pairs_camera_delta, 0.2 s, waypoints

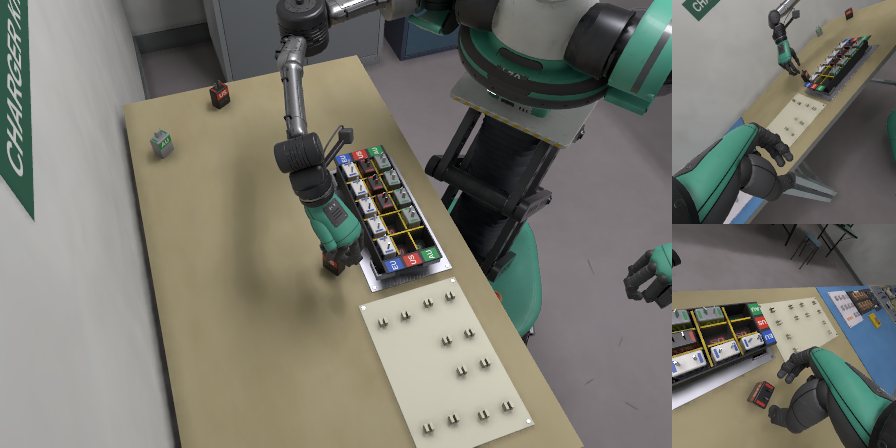R -1 38 1033, -16 47 87, 75 63 -21, 40, tips 15 19 124, 24 74 126, 6 75 125, -10 40 66, -22 40 59. L 473 99 856, -5 60 80, 100 0 6, 13, tips 15 -33 124, 24 -61 126, 6 -61 125, -10 -41 66, -22 -39 60. Base. Camera 1751, 0 -59 -80

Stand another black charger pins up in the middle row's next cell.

R: position x=+2 y=+2 z=+8 rotation rx=+0.0 ry=+0.3 rz=+0.4 grip=+1 thumb thumb_x=+0 thumb_y=+0 thumb_z=+0 index index_x=+0 index_y=+0 index_z=+0 middle middle_x=+0 middle_y=+0 middle_z=+0 ring ring_x=+0 ring_y=+0 ring_z=+0 little little_x=+0 little_y=+0 little_z=+0 | L: grip=+1 middle middle_x=+0 middle_y=+0 middle_z=+0 ring ring_x=+0 ring_y=+0 ring_z=-1 little little_x=+0 little_y=+0 little_z=+0 | base forward=+0 left=+0 turn_left=+0.0
